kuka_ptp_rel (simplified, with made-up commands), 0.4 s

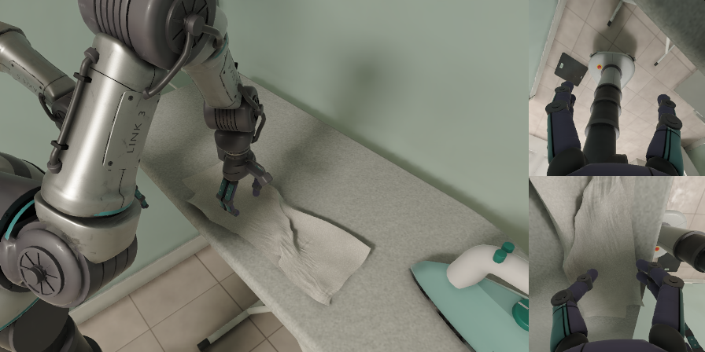R joints 156 15 -7 126 -23 -30 -148, 269 -243 940, 0 -1 -100, -91 41 0, 40, tips 0 -26 96, 8 25 96, -8 26 96. L joints 117 3 69 114 109 63 11, 224 -29 927, 0 0 -100, 0 -100 0, 83, tips 0 50 96, 8 -49 97, -8 -49 97. Torso joints 309. Camera -152 -463 1404, 69 30 -66, 35 -94 -6

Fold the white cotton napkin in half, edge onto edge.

R: PTP_REL {A1 -10.05, A2 -8.98, A3 13.84, A4 -10.14, A5 4.15, A6 -1.83, A7 -0.25}
L: PTP_REL {A1 -0.06, A2 -0.10, A3 -0.04, A4 -0.09, A5 -0.03, A6 -0.02, A7 0.01}
